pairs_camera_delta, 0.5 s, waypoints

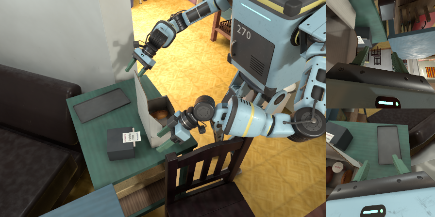R -151 -168 1101, -61 74 27, -63 -67 39, 65. L -9 120 825, -69 59 42, 0 59 -81, 65. Base. Camera 856, 0 -69 -72

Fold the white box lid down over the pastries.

R: position x=+0 y=+0 z=-1 rotation rx=+0.0 ry=+0.0 rz=+0.0 | L: position x=-1 y=-1 z=-2 rotation rx=+0.0 ry=+0.3 rz=+0.4 | base forward=+0 left=+0 turn_left=+0.0
